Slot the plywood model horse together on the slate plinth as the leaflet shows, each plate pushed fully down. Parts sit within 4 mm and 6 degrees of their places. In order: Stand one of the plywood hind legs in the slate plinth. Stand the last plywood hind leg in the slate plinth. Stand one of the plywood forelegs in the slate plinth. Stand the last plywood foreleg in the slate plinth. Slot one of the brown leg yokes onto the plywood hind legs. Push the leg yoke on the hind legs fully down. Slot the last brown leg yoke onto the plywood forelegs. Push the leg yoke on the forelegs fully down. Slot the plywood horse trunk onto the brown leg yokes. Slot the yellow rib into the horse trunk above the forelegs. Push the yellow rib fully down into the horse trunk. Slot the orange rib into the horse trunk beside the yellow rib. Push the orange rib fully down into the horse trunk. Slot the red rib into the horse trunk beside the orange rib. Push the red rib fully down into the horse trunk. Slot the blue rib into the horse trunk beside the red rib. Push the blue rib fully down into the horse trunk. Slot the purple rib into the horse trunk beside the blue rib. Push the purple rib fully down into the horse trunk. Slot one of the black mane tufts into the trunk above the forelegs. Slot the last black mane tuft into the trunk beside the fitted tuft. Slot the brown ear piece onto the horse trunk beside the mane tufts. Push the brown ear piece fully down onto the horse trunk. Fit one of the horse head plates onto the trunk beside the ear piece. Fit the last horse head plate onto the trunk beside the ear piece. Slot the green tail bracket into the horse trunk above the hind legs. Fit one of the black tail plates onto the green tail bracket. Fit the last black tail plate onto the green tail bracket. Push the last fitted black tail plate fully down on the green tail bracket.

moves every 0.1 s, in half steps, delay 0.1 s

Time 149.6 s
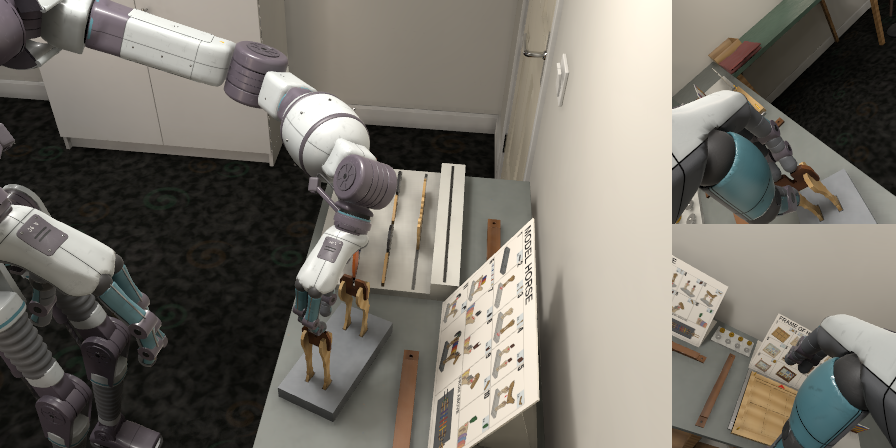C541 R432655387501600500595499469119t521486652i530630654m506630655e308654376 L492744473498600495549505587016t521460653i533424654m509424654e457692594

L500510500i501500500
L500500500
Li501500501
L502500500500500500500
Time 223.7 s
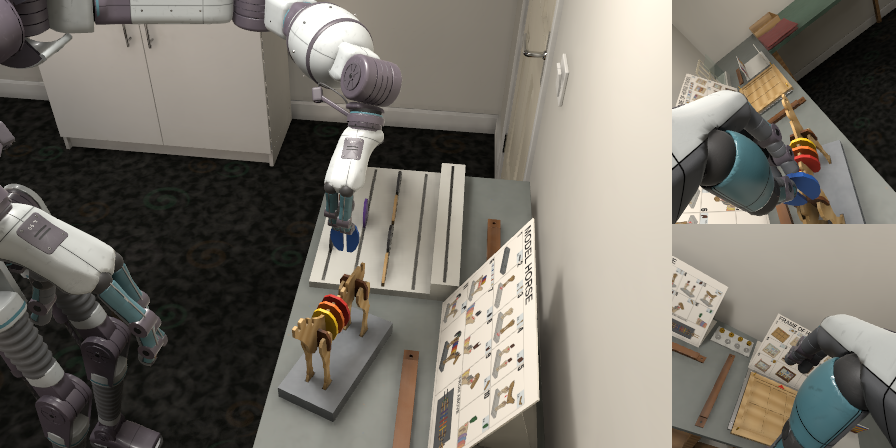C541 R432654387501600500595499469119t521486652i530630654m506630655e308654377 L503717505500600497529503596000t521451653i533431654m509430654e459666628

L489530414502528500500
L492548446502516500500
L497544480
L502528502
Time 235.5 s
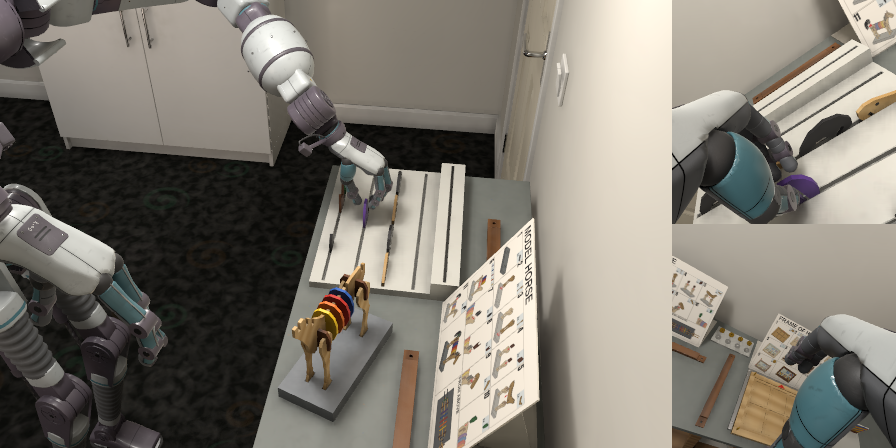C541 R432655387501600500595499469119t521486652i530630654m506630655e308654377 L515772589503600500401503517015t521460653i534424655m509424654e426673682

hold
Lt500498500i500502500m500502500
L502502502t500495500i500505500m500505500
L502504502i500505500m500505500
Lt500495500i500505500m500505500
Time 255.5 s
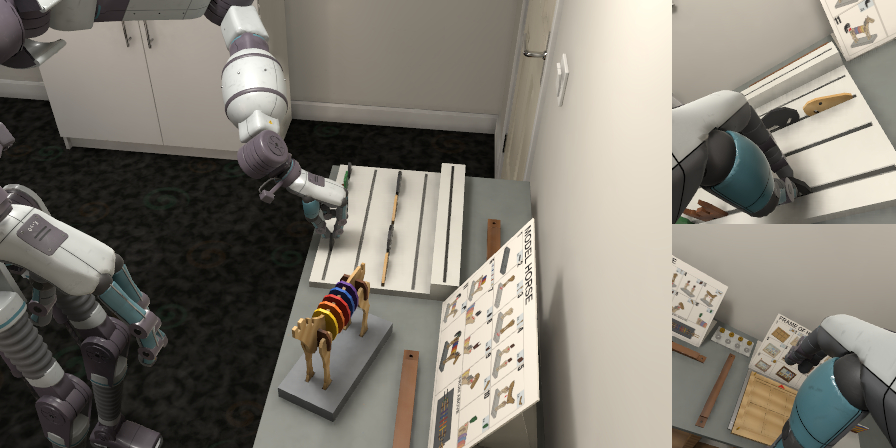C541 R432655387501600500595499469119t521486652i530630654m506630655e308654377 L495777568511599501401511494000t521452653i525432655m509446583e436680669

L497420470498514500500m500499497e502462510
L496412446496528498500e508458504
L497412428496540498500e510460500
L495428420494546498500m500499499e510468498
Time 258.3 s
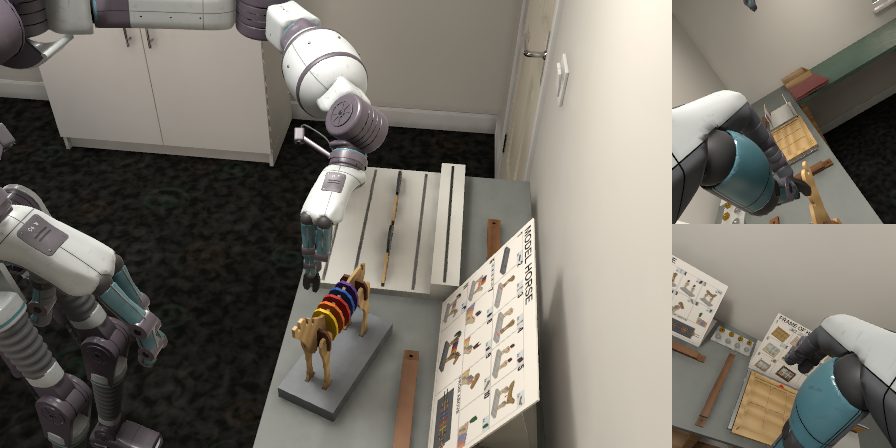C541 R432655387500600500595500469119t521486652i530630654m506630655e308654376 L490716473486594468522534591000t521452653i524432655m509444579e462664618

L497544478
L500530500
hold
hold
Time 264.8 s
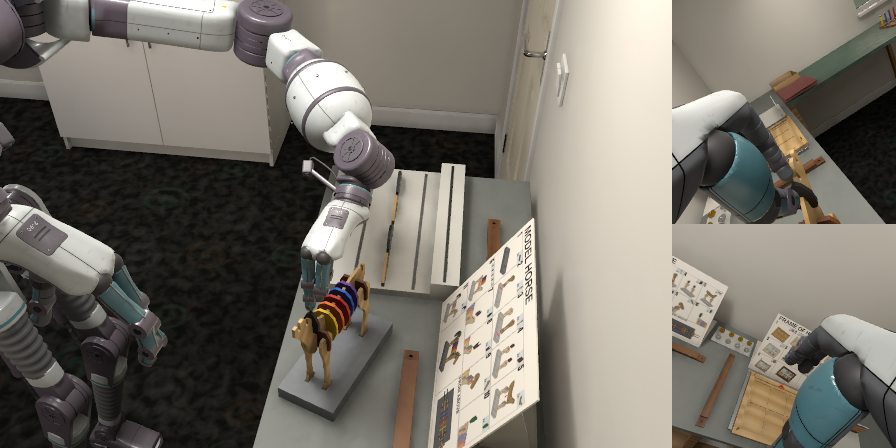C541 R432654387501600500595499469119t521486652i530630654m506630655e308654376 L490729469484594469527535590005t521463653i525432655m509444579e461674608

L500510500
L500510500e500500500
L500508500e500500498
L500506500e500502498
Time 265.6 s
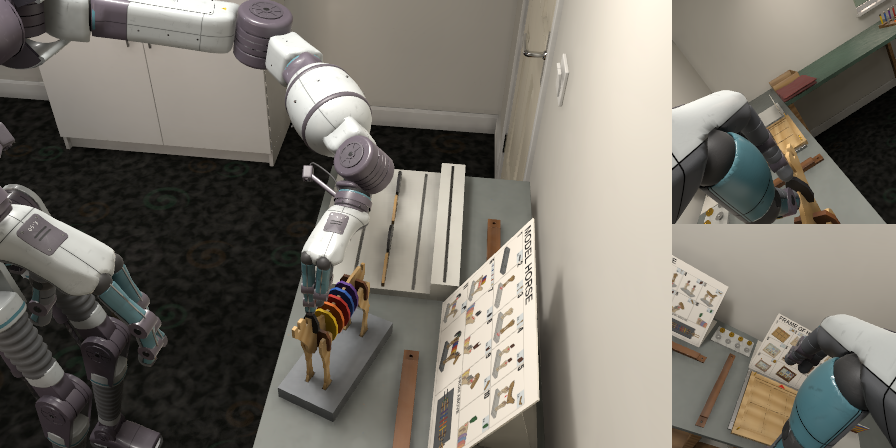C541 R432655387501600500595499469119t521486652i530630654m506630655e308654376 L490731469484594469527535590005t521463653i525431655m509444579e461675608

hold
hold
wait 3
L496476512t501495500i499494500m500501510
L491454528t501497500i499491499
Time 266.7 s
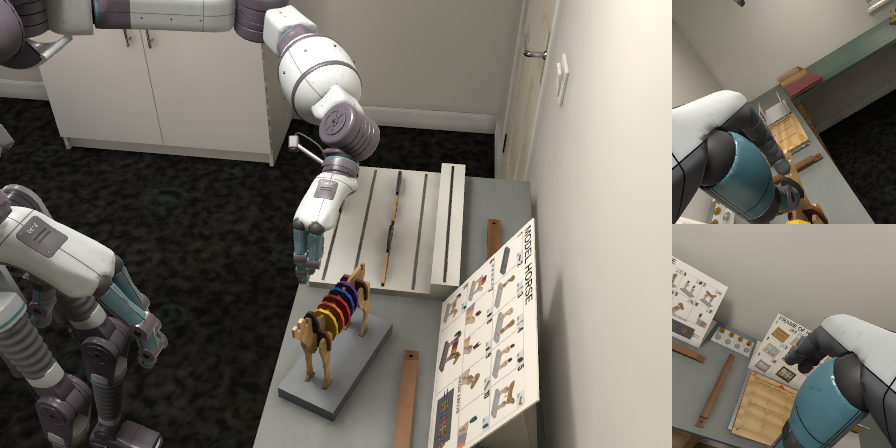C541 R432655387501600500595499469119t521486652i530630654m506630655e308654377 L486723484487594468518534592006t521460653i523423655m509445589e460668624

L479510639506460504500i500501500m500500503e447446646
L485516635506458504500m500500502e441440634
L489518633506456504500e436434622
R500502498 L493518630508454504500e436428606
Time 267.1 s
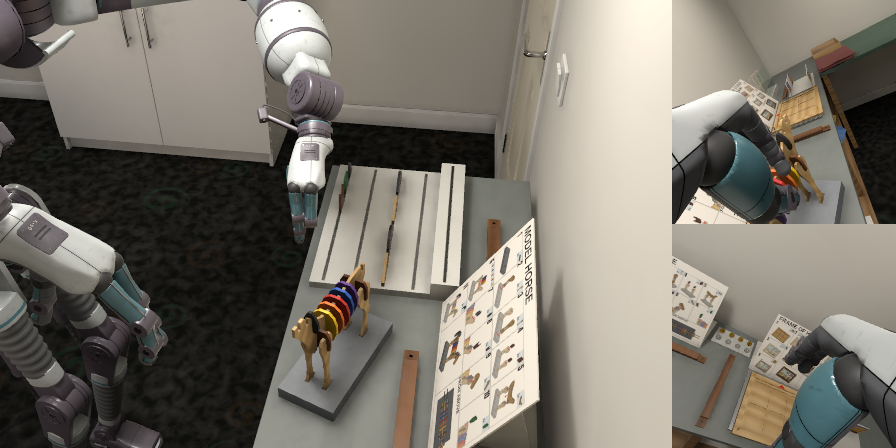C541 R432654387501600500595499469119t521486652i530630654m506630655e308654377 L482725512494595469490530595005t521460653i524424655m508445593e450657654

L497520622508456504500e439436588
L500518608506458504500e441460576
L502520604508458504500
L506520608508456504500
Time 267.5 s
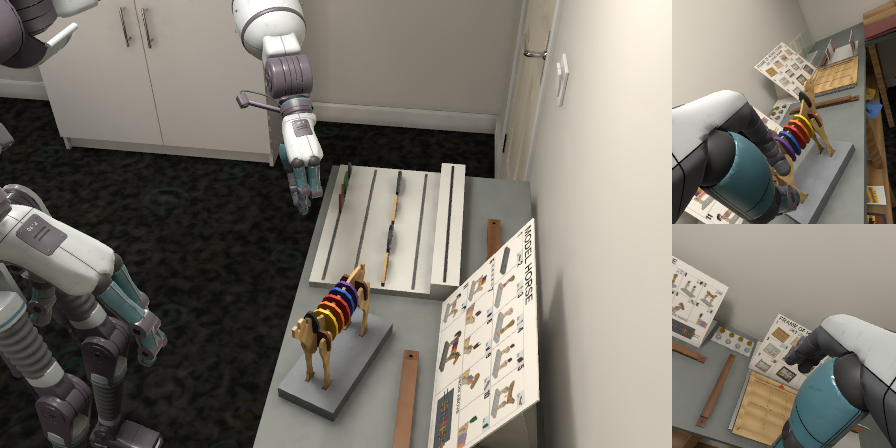C541 R432655387501600500595499469119t521486652i530630654m506630655e308654377 L482729536501596472461526588005t521460653i524424655m508445593e437646673

L508522614508454504500
L512524618508452504500
L514524620508450504500
L518526619508450504500
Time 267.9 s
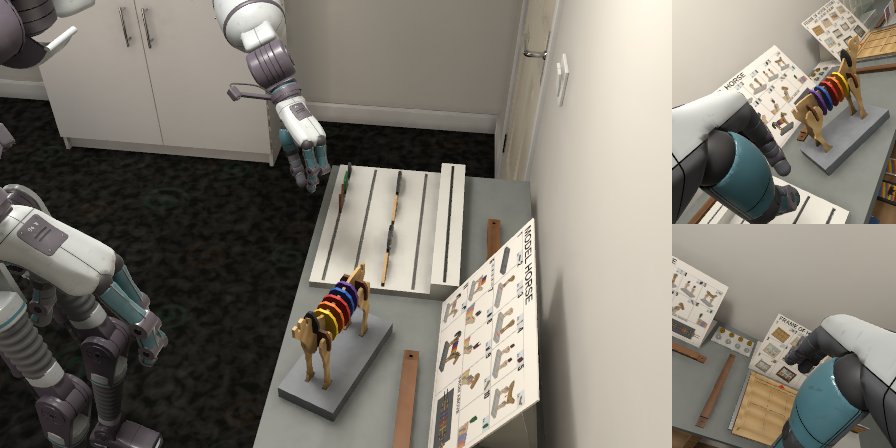C541 R432655387501600500595499469119t521486652i530630654m506630655e308654377 L484734560506597478434520572005t521460653i524424655m508445593e421652689

L520528619510450502500
L524530621510450502500e443504536
L527532623510450504500e449498532
L533532627508452504500e455498526
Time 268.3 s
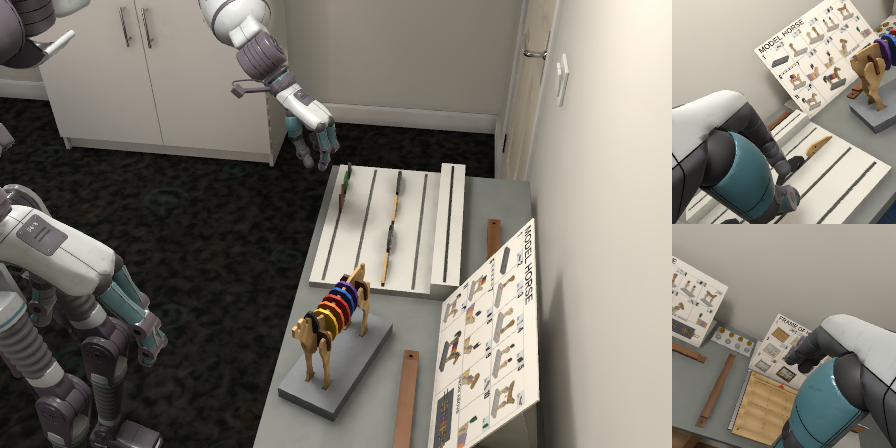C541 R432655387501600500595499469119t521486652i530630654m506630655e308654377 L488739585511598486412516546005t521460653i524424655m508445593e407654699

L537536627508454504500
L541538627508454502500
L545542624508456502500
L548546620508460504500
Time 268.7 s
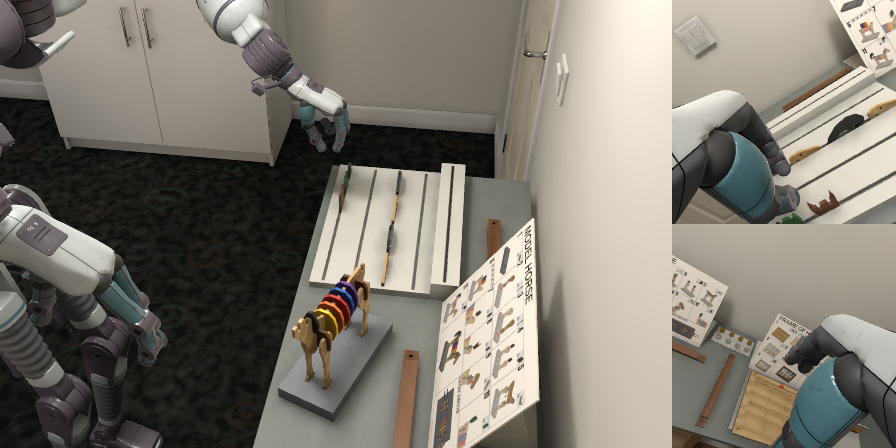C541 R432655387501600500595499469119t521486652i530630654m506630655e308654376 L495746611512599494402512516005t521460653i524424655m508445593e398654704

L552552614508468504500
L552562602506476502500
L543566580504486500500
L528562549
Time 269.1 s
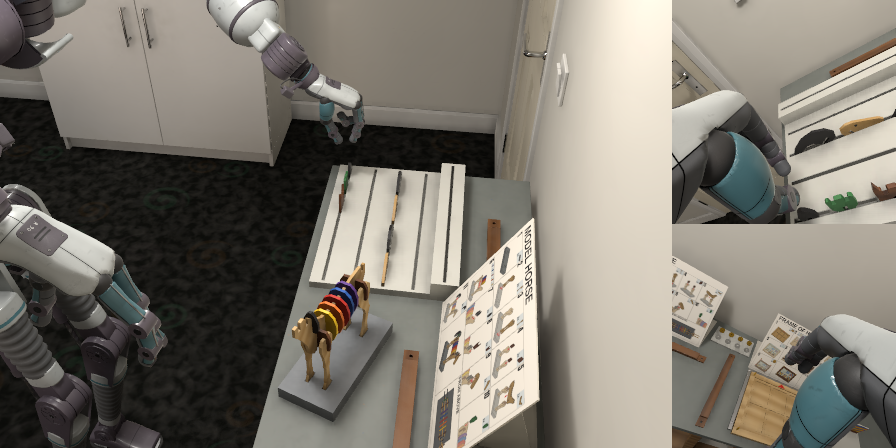C541 R432655387501600500595499469119t521486652i530630654m506630655e308654376 L505757633510599500401510496005t521460653i524424655m508445593e397656705

L513546520
L504524502
L500508500
hold
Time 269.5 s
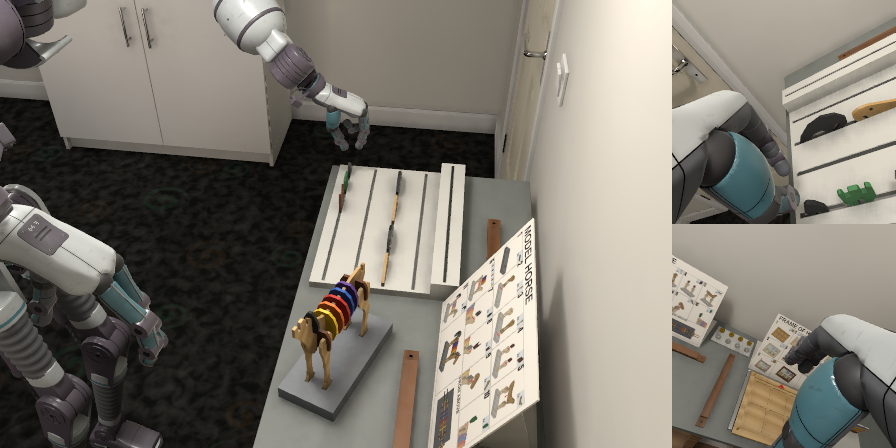C541 R432655387501600500595499469119t521486652i530630654m506630655e308654376 L507765638510599501401510495005t521460653i524424655m508445593e400658703

hold
L498518500e510498496
L496536502
L496548500
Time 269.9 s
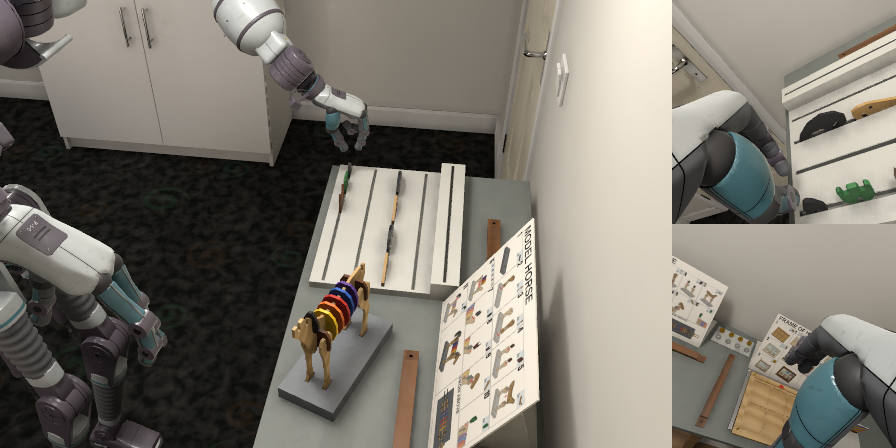C541 R432655387501600500595499469119t521486652i530630654m506630655e308654376 L507767638510599501401510495005t521460653i524424655m508445593e401657703

L498550500
L498546500
L498536500
L500520500
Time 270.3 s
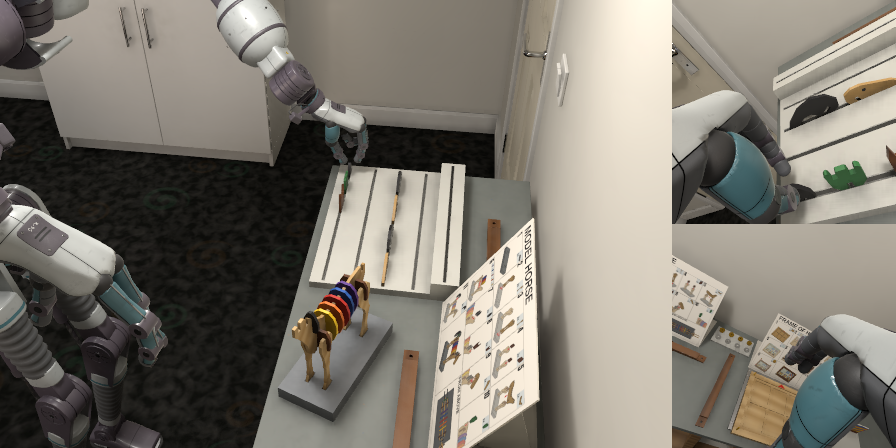C541 R432655387501600500595499469119t521486652i530630654m506630655e308654376 L506777638510599501401510495005t521460653i524424655m508445593e404660701

hold
hold
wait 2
L498502500t500498500i500502500
L498504500t500495500i501505500
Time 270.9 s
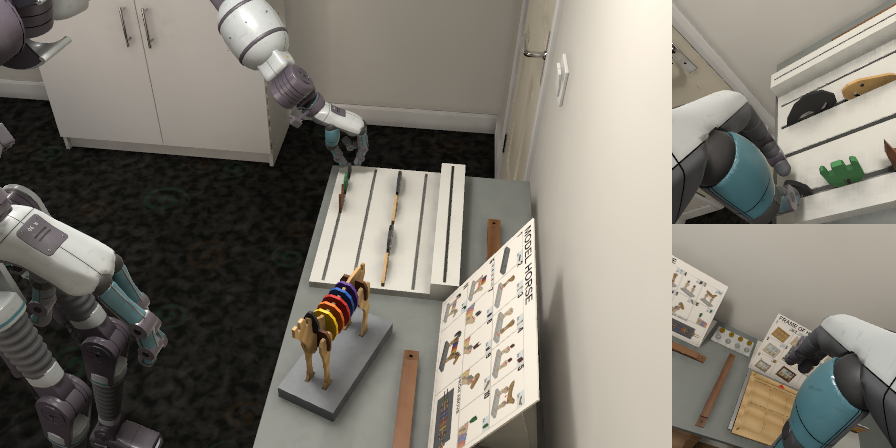C541 R432655387501600500595499469119t521486652i530630654m506630655e308654376 L507778638510599501401511495005t521460653i524424655m508445593e405660700

Lt500495500i501505500
Lt500495500i501505500
Lt500495500i501505500
Lt500495500i501505500
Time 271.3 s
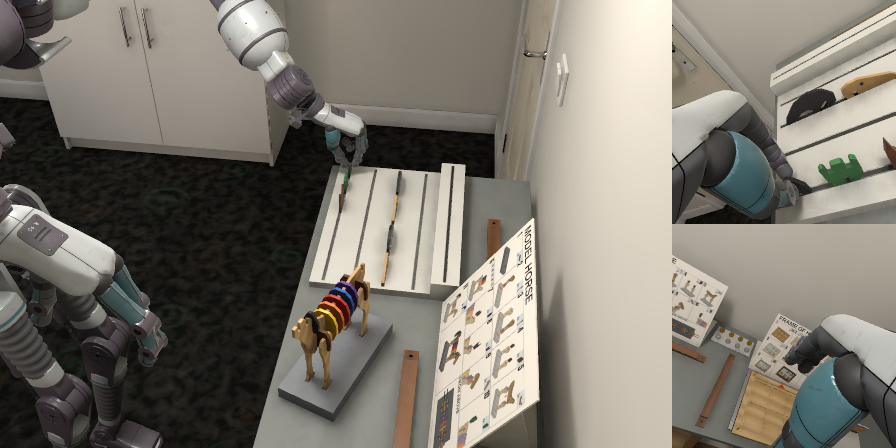C541 R432655387501600500595499469119t521486652i530630654m506630655e308654376 L506779638510599501401510495000t522455654i525430655m508445593e405661700

Lt500497499i500503499
Lt501493497i501508497m500500498
Lt502487495i502513495m500501496
Lt501486495i502514495
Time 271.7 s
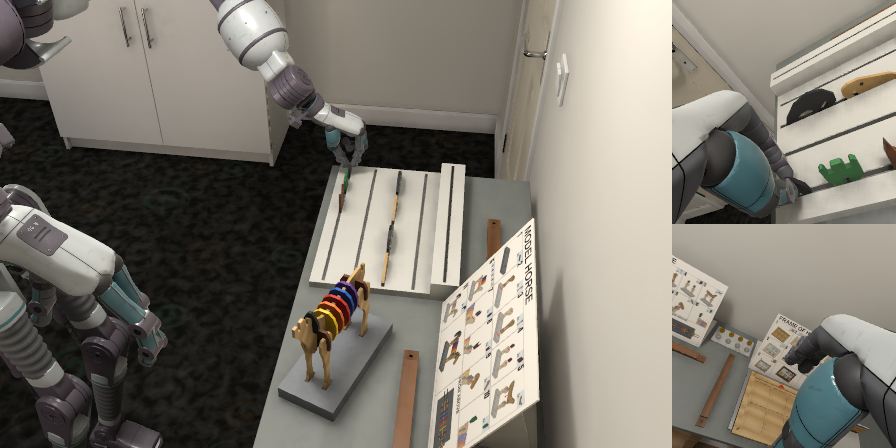C541 R432655387501600500595499469119t521486652i530630654m506630655e308654376 L506779638510599501401510495000t521453653i525432655m508445592e405661700

L500496500i502514495m500500496
L500476500m500500496
L500452498t502486496m500500496
L500422496500502500500m500500496
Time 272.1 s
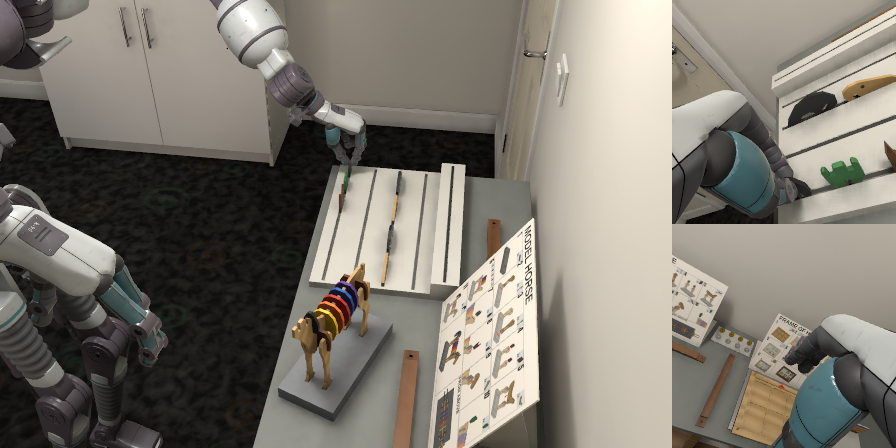C541 R432655387501600500595499469119t521486652i530630654m506630655e308654376 L506776638511599501401511495000t521453653i525432655m508446586e405660701

L498400488500506500500
L497382476500516500500m501500496
L494376456498526500500
L494382436496532500500m500499497
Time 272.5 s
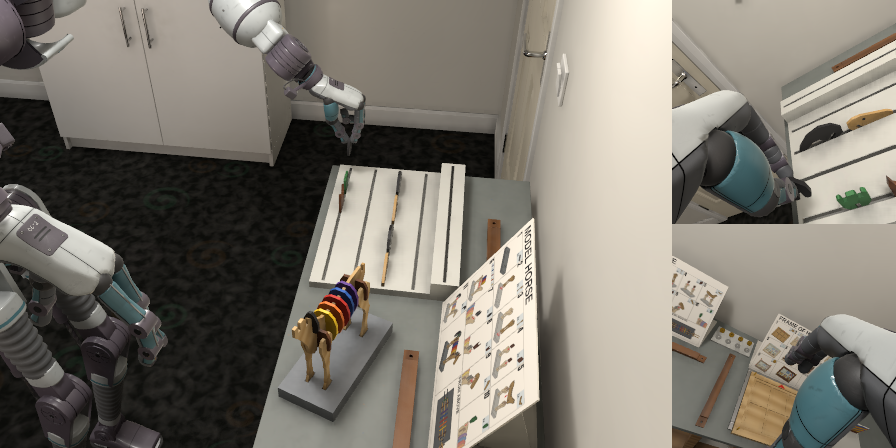C541 R432655387501600500595499469119t521486652i530630654m506630655e308654376 L506755634511599500401511502000t521452653i525432655m509446582e397656705

L491394416496534500500
L490408400496538500500
L490420388498540500500m500499499
L490432380496542500500e541486480
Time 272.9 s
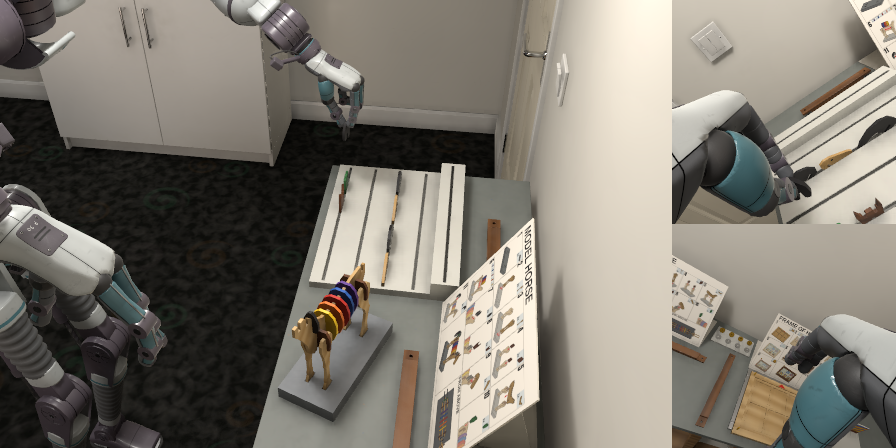C541 R432655387501600500595499469119t521486652i530630654m506630655e308654376 L504734617511599496404512526000t521452653i525432655m509445580e394653706

L487442374496544500500
L487448372496546498500
L485460370496546500500
L487462368494548500500e572486455
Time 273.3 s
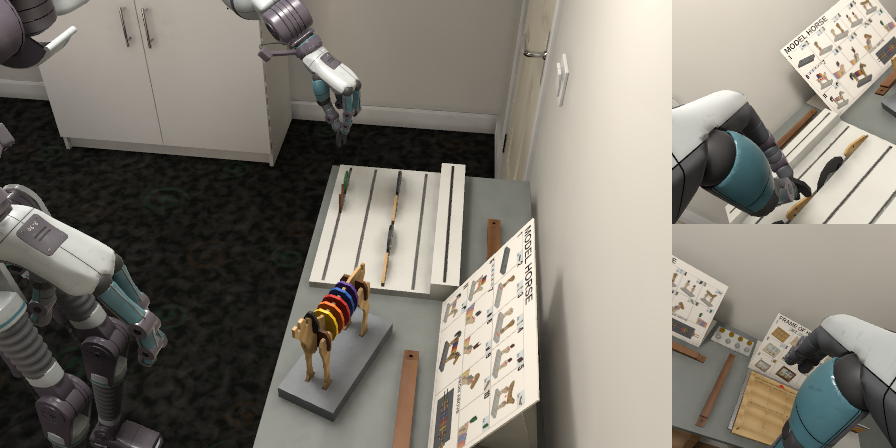C541 R432655387500600500595500469119t521486652i530630654m506630655e308654377 L501723591510599491417513554000t521452653i525432655m509444579e404651701

L489464366494548500500e578482447
L489470364494548500500e582484439
L487472364494548498500e584486431
L487476364494548498500
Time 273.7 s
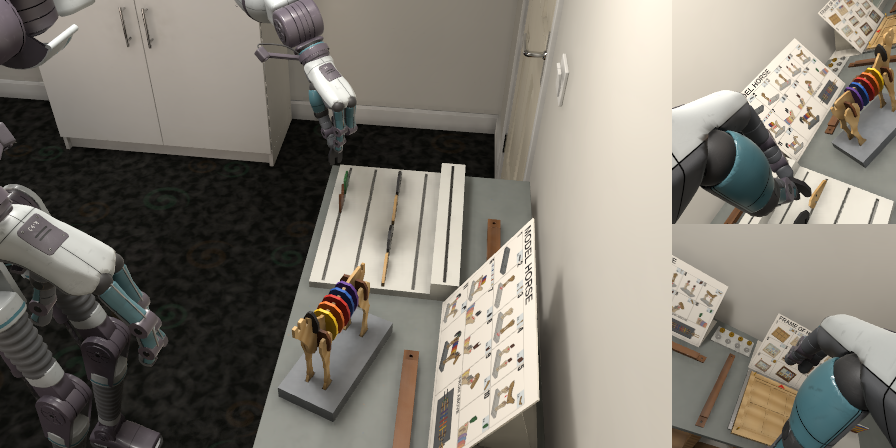C541 R432654387501600500595499469119t521486652i530630654m506630655e308654376 L499716564506599485439515578000t521452653i525432655m509444579e419648691

L487480364496548500500
L489478362496548500500
L487482362496546498500e580506401
L485486362494544498500e576512395
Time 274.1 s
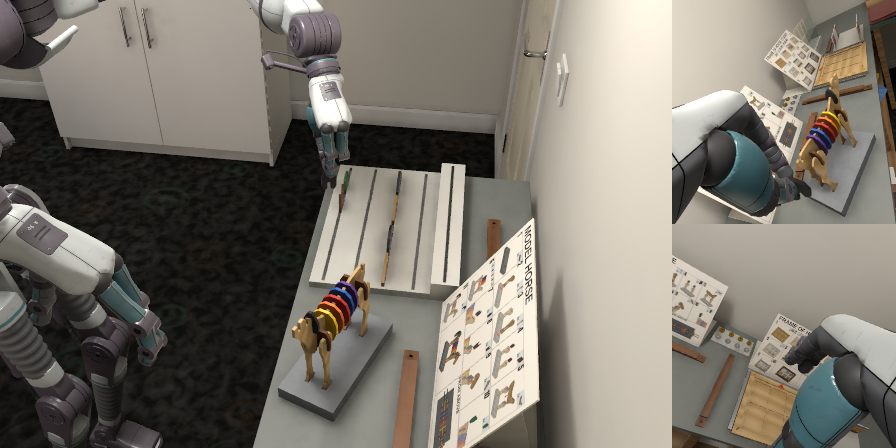C541 R432655387500600500595499469119t521486652i530630654m506630655e308654376 L496711537501598482468518593000t521452653i525432655m509444579e437647674

L487484362494544498500e572518389
L487488364496542500500e568526381
L487490364496540500500e561528376
L487492362496536498500e553526370
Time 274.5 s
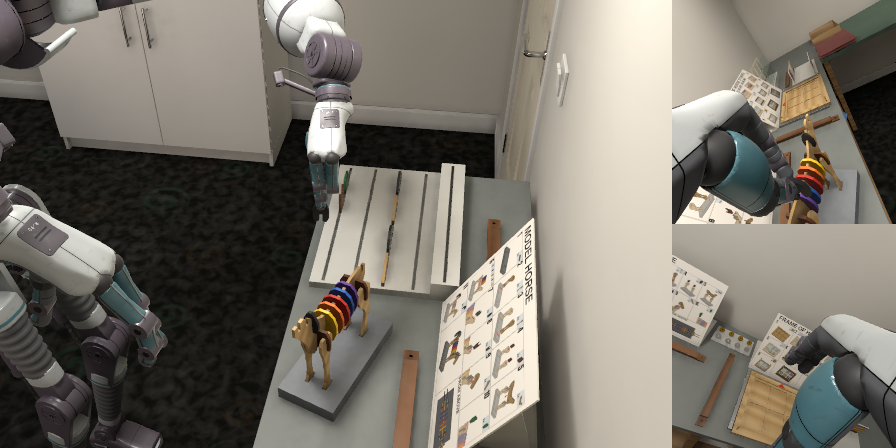C541 R432655387500600500595500469119t521486652i530630654m506630655e308654376 L493708509496598480498520598000t521452653i525432655m509444579e452650651

L485496362496534498500e547528364
L485500362496532498500e539528360
L485510366496528498500e529528361
L487526376498518500500e517526375
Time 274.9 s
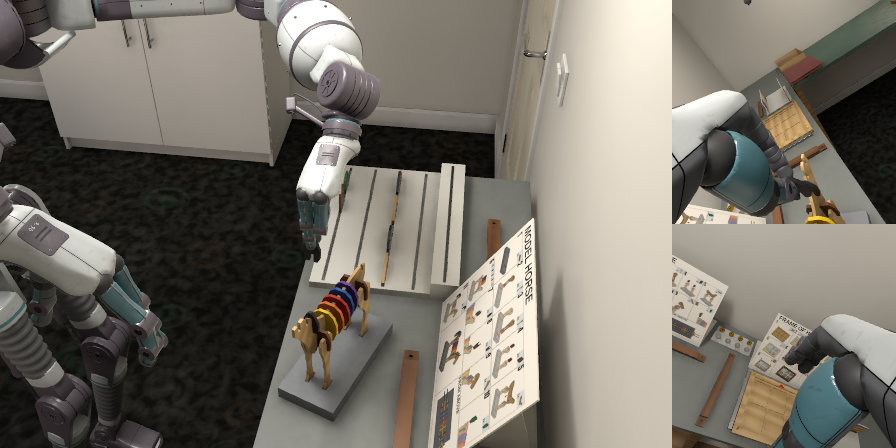C541 R432655387500600500595500469119t521486652i530630654m506630655e308654376 L490708481491597479522522595000t521452653i525432655m509444579e462656624

L488540396e508526398
L492550438e502528440
L497550476e499526478
L504530500
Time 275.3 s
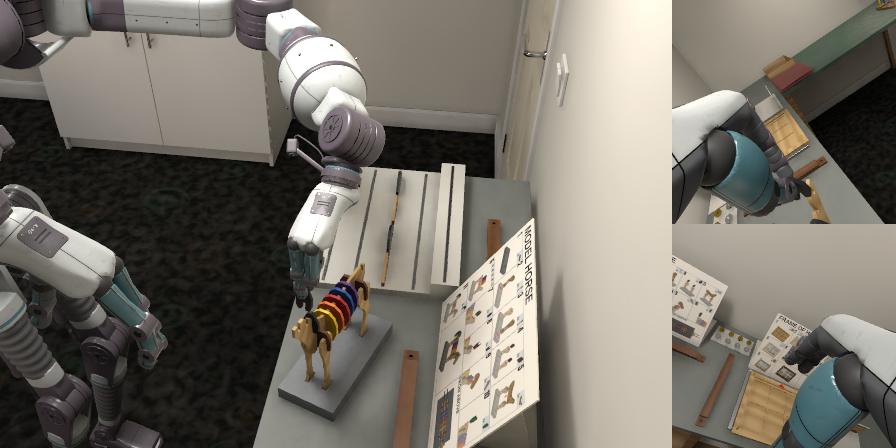C541 R432655387500600500595500469119t521486652i530630654m506630655e308654377 L487716462490597480527522594000t521452653i525432655m509444579e464662602

L500514504498500498500
hold
L500500500
hold
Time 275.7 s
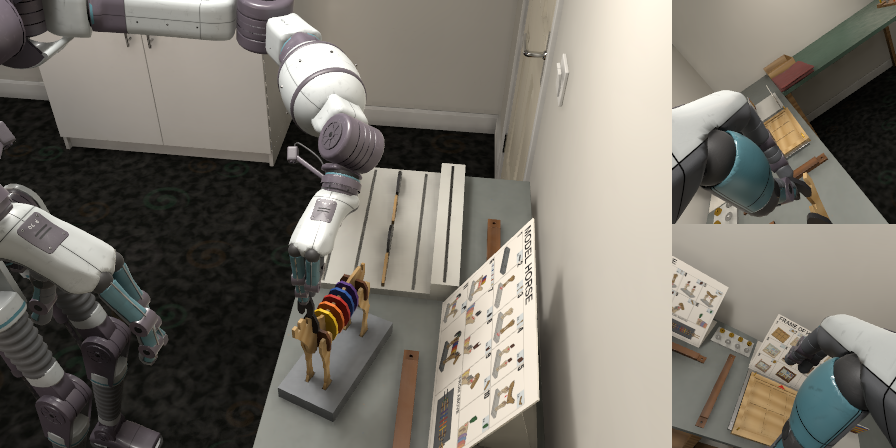C541 R432654387501600500595499469119t521486652i530630654m506630655e308654377 L488719463491597479527523593000t521452653i525432655m509444579e464664602

L500502502498502502500
L500504504494504502500
L500510504
L500512500t503487495
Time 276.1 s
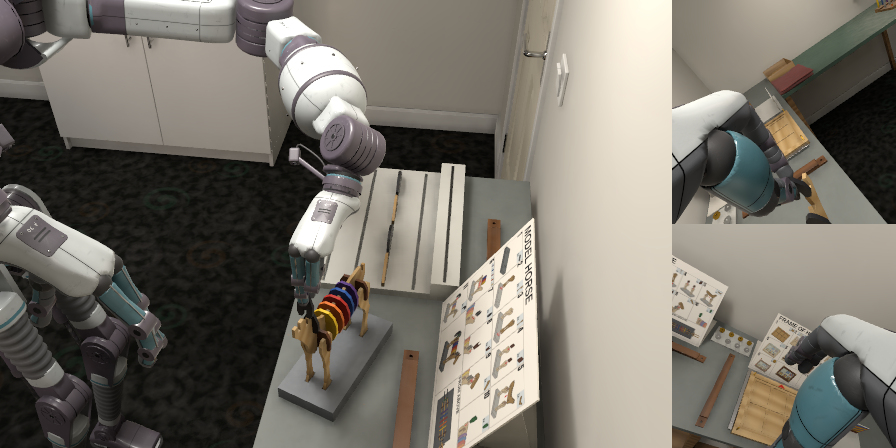C541 R432655387501600500595499469119t521486652i530630654m506630655e308654376 L488720463489597477529526592000t521452653i525432655m509444579e463665602

L500512498
L500512498500500502500
L500512500
L500512500
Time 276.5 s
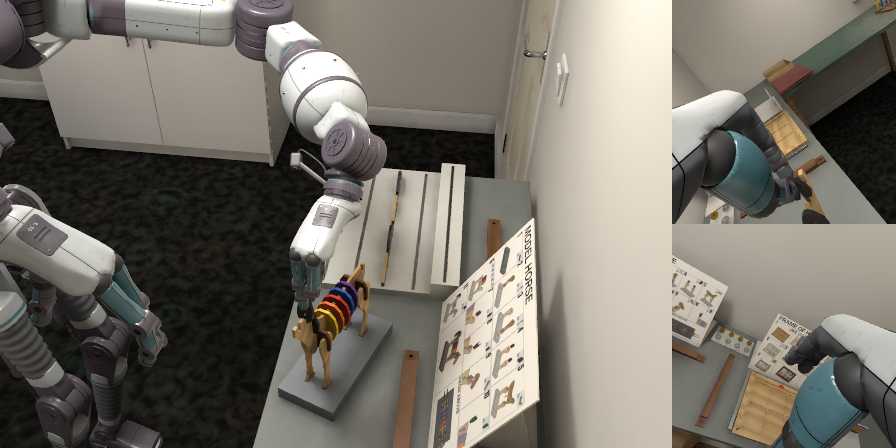C541 R432655387501600500595499469119t521486652i530630654m506630655e308654376 L487722463488596476529526592000t522453653i525432655m509444579e463668602

L500512502
L500512500
L500512500
L500512500
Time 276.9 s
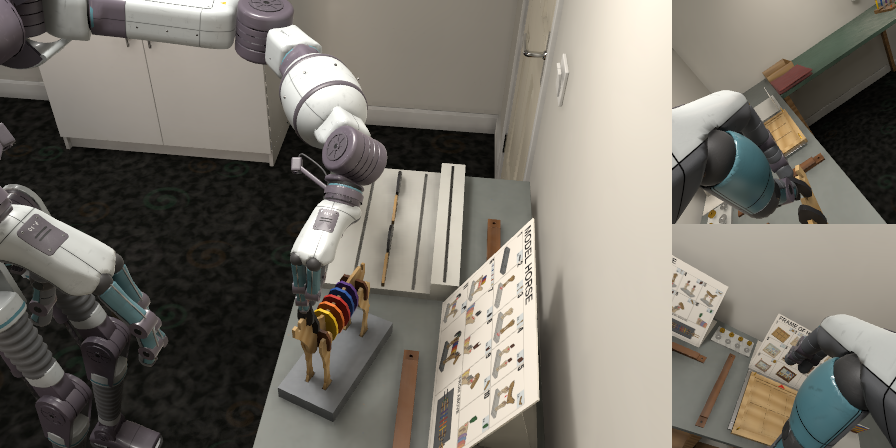C541 R432655387501600500595499469119t521486652i530630654m506630655e308654376 L488725463488596476529526592000t522453653i525432655m509444579e463669602

L500512500
L500510500
L500508500
L500506500
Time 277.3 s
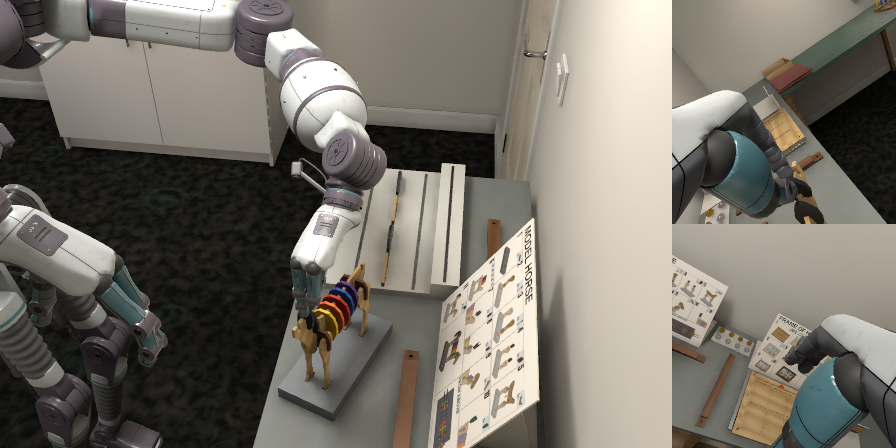C541 R432655387501600500595499469119t521486652i530630654m506630655e308654376 L487727463488596476528526592000t522453653i525432655m509444579e463671602

L500506500
Le500494500
L500502500
hold
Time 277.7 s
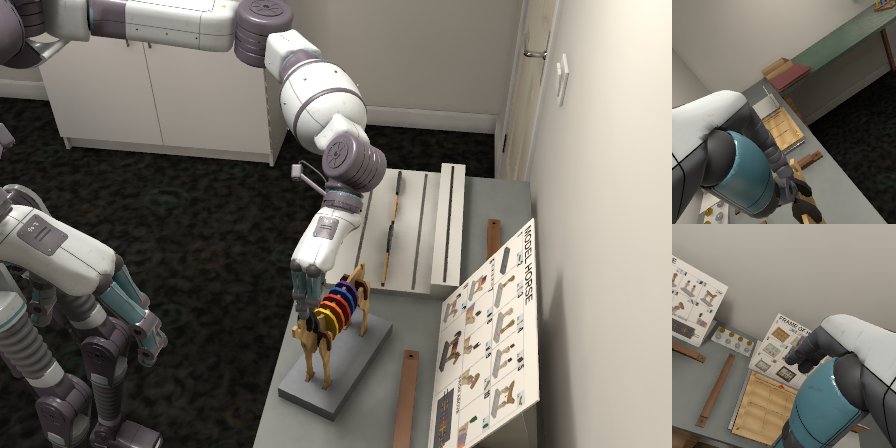C541 R432655387501600500595499469119t521486652i530630654m506630655e308654376 L487728463488596476528526592000t522453653i525432655m509444579e463671602

hold
L500502500
hold
Lt501504499i500501500
Lt501503499i500501500
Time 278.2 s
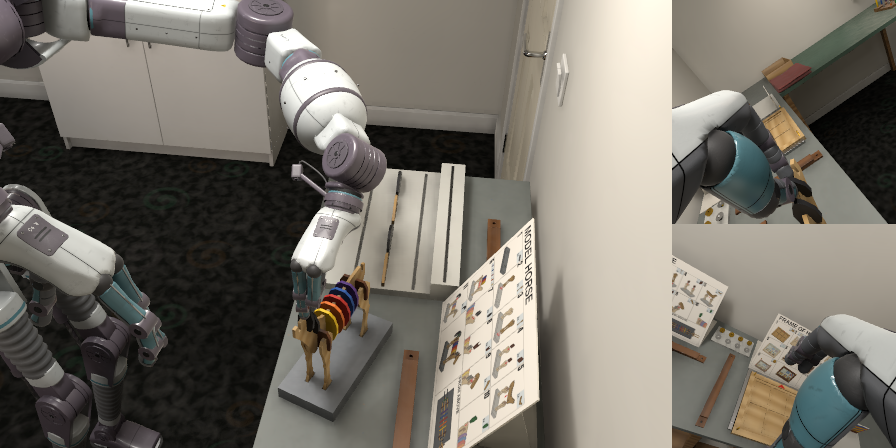C541 R432655387501600500595499469119t521486652i530630654m506630655e308654377 L488728463488596476528526592000t522453653i525432655m509444579e463671602

Lt502503499i500499500
Lt501505500i500500499
Lt501507500
Lt499507500
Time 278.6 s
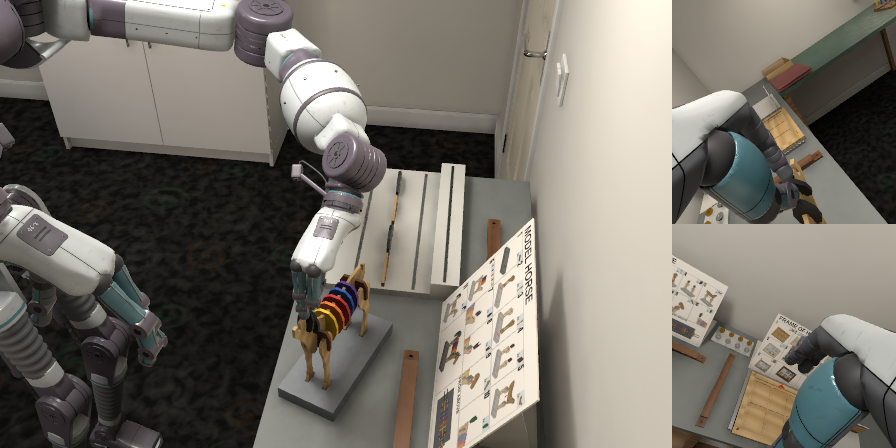C541 R432655387501600500595499469119t521486652i530630654m506630655e308654377 L487728463488596476528526592000t523458652i525432655m509444579e463671602

Lt498503501i500500501
hold
hold
Lt499499500
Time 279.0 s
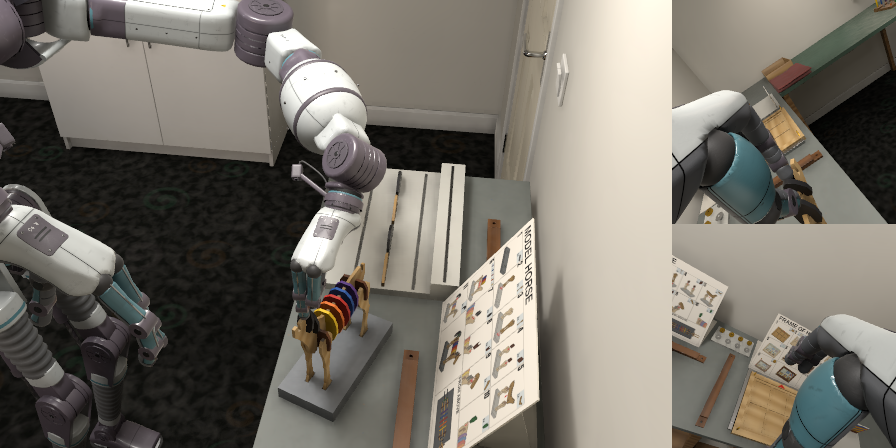C541 R432655387501600500595499469119t521486652i530630654m506630655e308654377 L487728463488596476528526592006t521464653i525432655m509444579e463671602

hold
hold
L498498498
L496494494
L496492490
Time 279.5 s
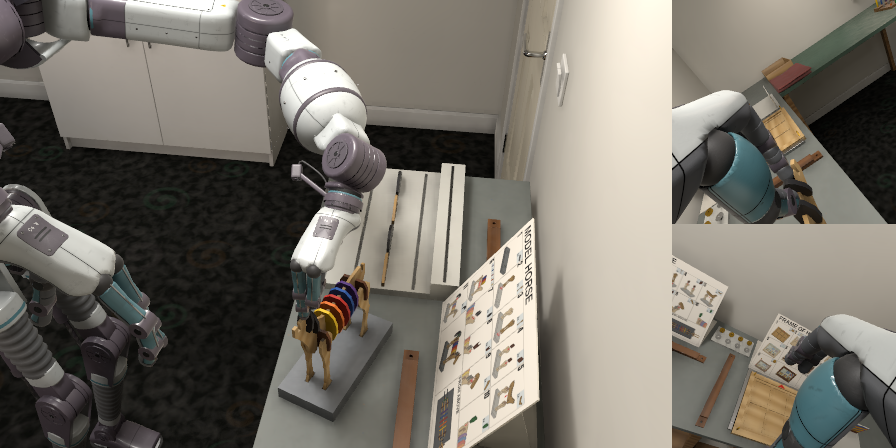C541 R432655387501600500595499469119t521486652i530630654m506630655e308654376 L487728463488596476528526592005t521463653i525432655m509444579e463671602

L496490492
L498486498
L502482506
L507488514
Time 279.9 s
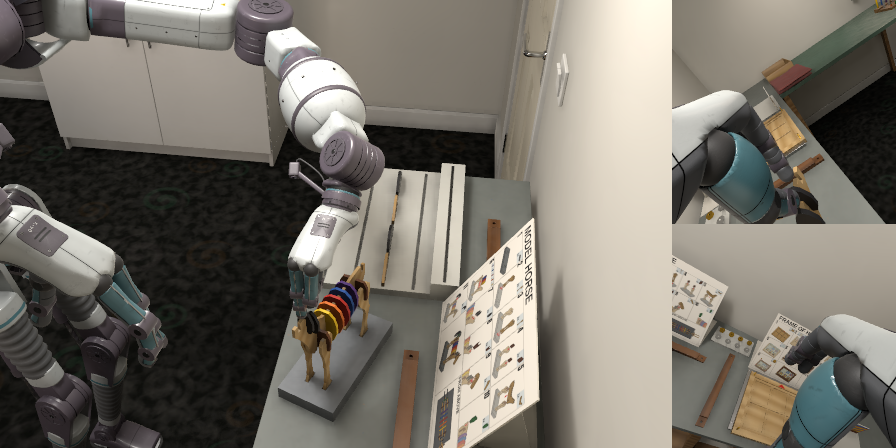C541 R432655387501600500595499469119t521486652i530630654m506630655e308654376 L487725462489596476529526592005t521463653i525432655m509444579e463670601

L509496518
L505502514
L502500506
hold
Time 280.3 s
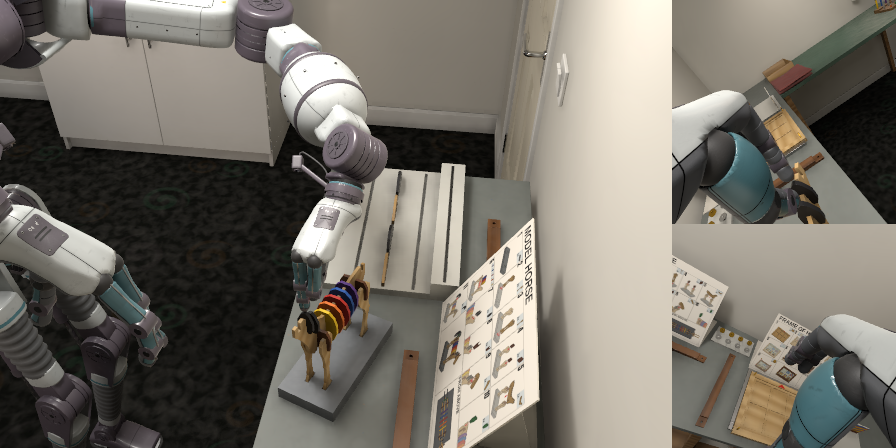C541 R432655387501600500595499469119t521486652i530630654m506630655e308654377 L488724464488596476528526592005t521463653i525432655m509444579e463669603

hold
hold
L500502500
L500506500
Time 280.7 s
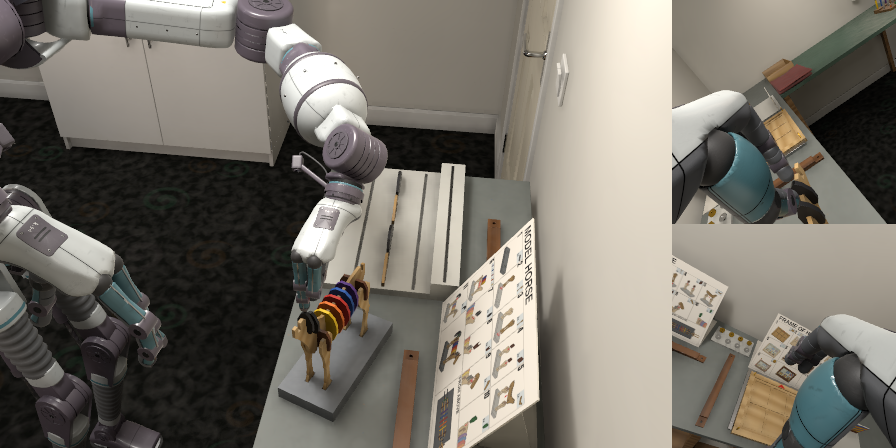C541 R432655387501600500595499469119t521486652i530630654m506630655e308654376 L488724464488596476528526592005t521463653i525432655m509444579e463669603

L500510500
L500508500
L500506500
L500504500
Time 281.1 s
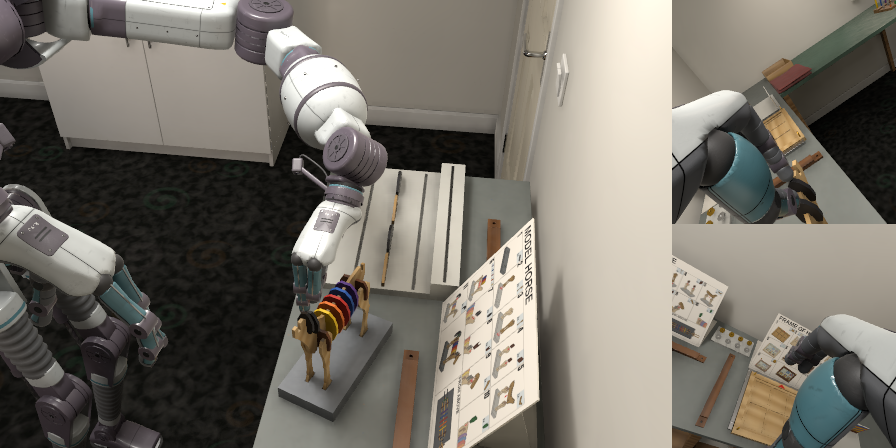C541 R432655387501600500595499469119t521486652i530630654m506630655e308654377 L488726464488596476528526592005t521463653i525432655m509444579e463670603

L500506500
L500504500
L500504500
L500504500
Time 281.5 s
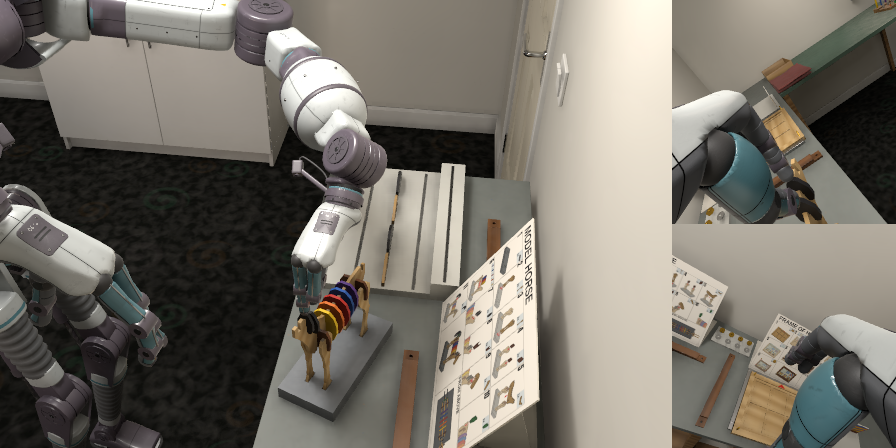C541 R432655387501600500595499469119t521486652i530630654m506630655e308654377 L488727464488596476528526592005t521463653i525432655m509444579e462671603

hold
hold
L500500500
hold
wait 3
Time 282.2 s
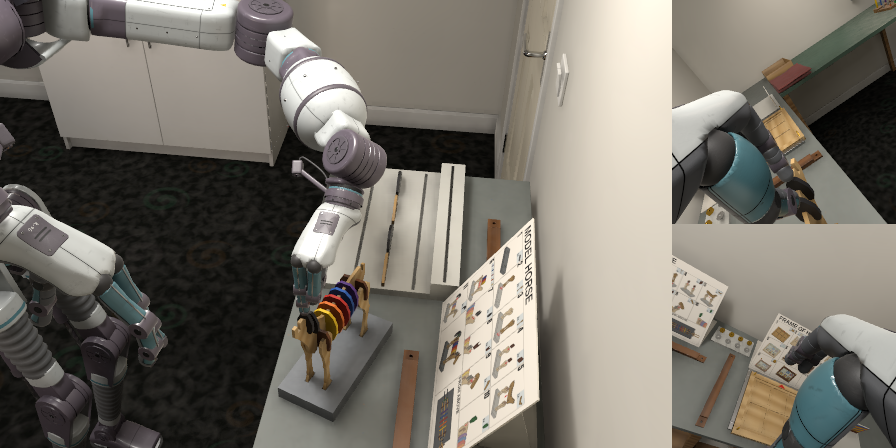C541 R432655387501600500595499469119t521486652i530630654m506630655e308654377 L488727464488596476528526592005t521463653i525432655m509444579e462671603

hold
L502474510t501497500i499491499m500502514
L503452526500498500500i499489499
L507450568502486500500i499491499m500501510e497462580
L506478608504474500500i499498500e489460623
L511500634504462502500i500501501m500499501e477460649
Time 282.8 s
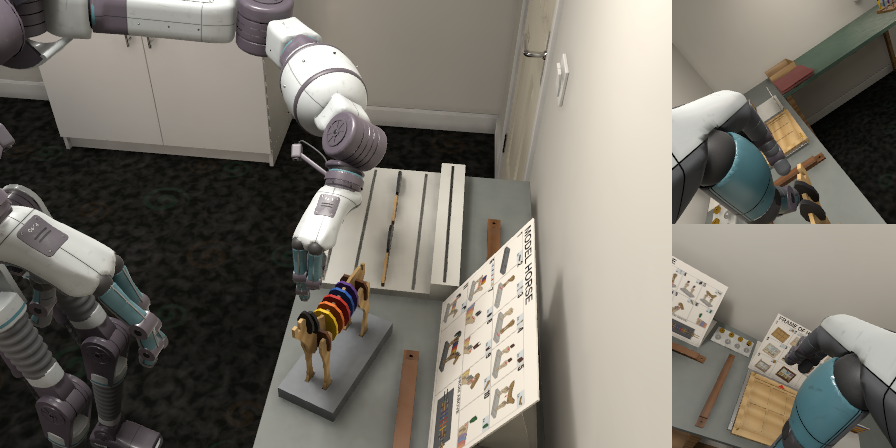C541 R432655387501600500595499469119t521486652i530630654m506630655e308654377 L488720470489597477525525593006t521460653i524423654m509446592e463667610

L511514638502456502500e465458647
L511520630504452504500i500501500
L508524620504450504500
L508528612506450504500
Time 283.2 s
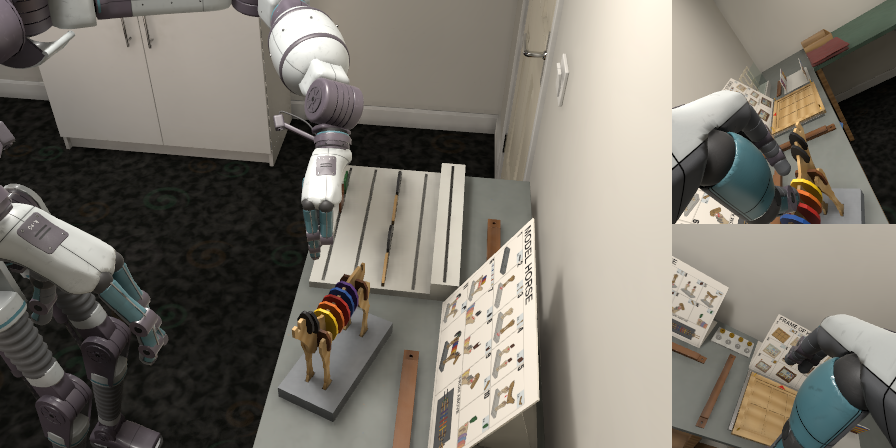C541 R432654388501600500595499469119t521486652i530630654m506630655e307654377 L491721497496597476496523597006t521460653i524424655m509445593e456658639

L508528608506452502500e457452590
L510524604506452502500
L508528604504450502500
L510528604506450502500
